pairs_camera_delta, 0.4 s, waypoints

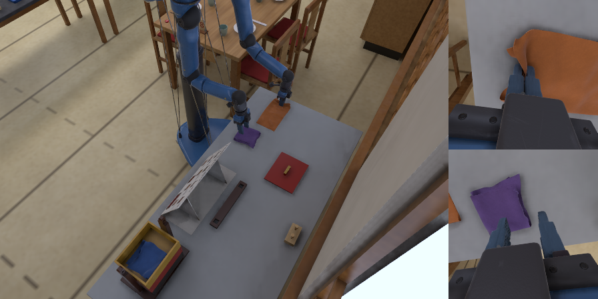R 108 -115 1782, 15 65 74, -56 68 -48, 44. L 369 -295 2066, -1 59 80, -55 67 -50, 5. Base. Camera 1531, 0 -58 -82

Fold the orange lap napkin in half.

R: position x=+0 y=+0 z=+0 | L: position x=-2 y=+3 z=+2 rotation rx=+0.1 ry=-0.1 rz=+0.1 grip=+1 | base forward=+0 left=+0 turn_left=+0.0
